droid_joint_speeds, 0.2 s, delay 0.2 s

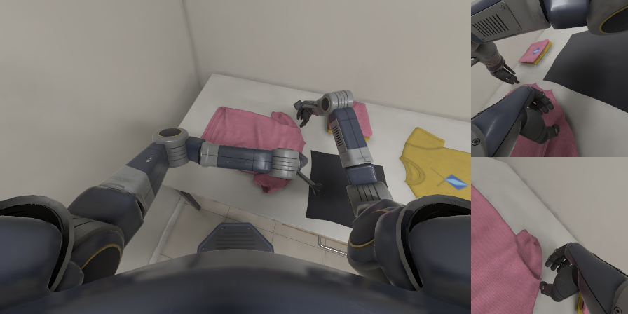R joints 47 46 -54 79 31 -70 11, 606 -304 861, 0 0 -100, 100 -2 0, 32, tips 15 23 124, 21 70 125, 4 70 125, -13 70 122, -28 72 109. L joints -12 62 -86 90 31 -71 57, 343 -213 862, 0 0 -100, -68 73 0, 31, tips 15 -24 125, 21 -70 125, 4 -70 126, -12 -71 122, -28 -72 109. Torso joints 565. Base. Head 0 60. Camera 100 -2 1409, 50 0 -87, 0 -100 0

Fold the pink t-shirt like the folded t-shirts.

[-0.05, 0.04, 0.00, 0.19, -0.03, -0.19, 0.16, 0.67, 0.000, 0.000, 0.000, 0.000, 0.000, 0.000, 0.000, 0.000, 0.000, 0.000, 0.000, 0.000, 0.000, 0.000, 0.000, 0.58, 0.00, -0.06, 0.52, 0.02, -0.25, 0.06, 0.68, 0.000, 0.000, 0.000, 0.000, 0.000, 0.000, 0.000, 0.000, 0.000, 0.000, 0.000, 0.000, 0.000, 0.000, 0.000, 0.001, 0.000, 0.000, 0.00, 0.00, 0.00]
